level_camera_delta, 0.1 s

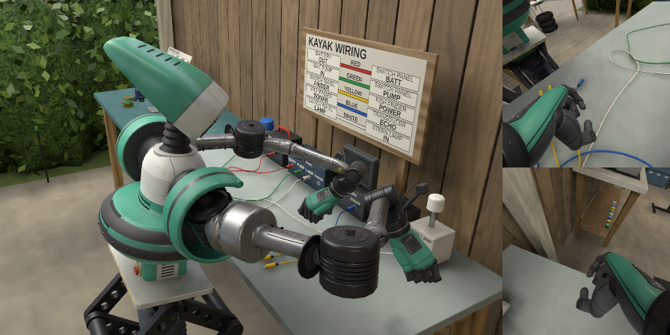R 401 685 875, 25 90 35, 46 20 -86, 12, tips 17 28 106, 17 67 107, 6 43 74, -10 40 66, -21 39 60. L 199 736 1218, 7 93 36, 99 -12 12, 12, tips 17 -28 106, 17 -67 107, 6 -43 74, -10 -40 66, -21 -39 59. Base. Camera 805, 0 42 91, 100 1 0

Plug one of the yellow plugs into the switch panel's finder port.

R500500500500500500501t500500500i500501500m500500500r500500500l500500500 L478501482499465502500t500501501i500500500m500500500r500500500l500499499 B500500500
